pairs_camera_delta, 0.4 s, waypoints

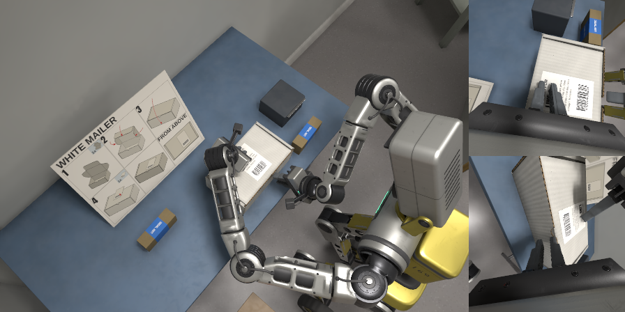R 140 72 1210, -57 -13 81, -53 -70 -48, 14. L 20 -14 1223, 31 -10 95, 77 61 -19, 11. Base. Camera 1217, 3 -41 -91

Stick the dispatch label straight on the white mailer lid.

R: position x=-4 y=+1 z=+10 rotation rx=-0.1 ry=+0.1 rz=-0.1 | L: position x=+29 y=+25 z=-4 rotation rx=-0.4 ry=+0.1 rz=+0.0 grip=+1 | base forward=+0 left=+0 turn_left=+0.0
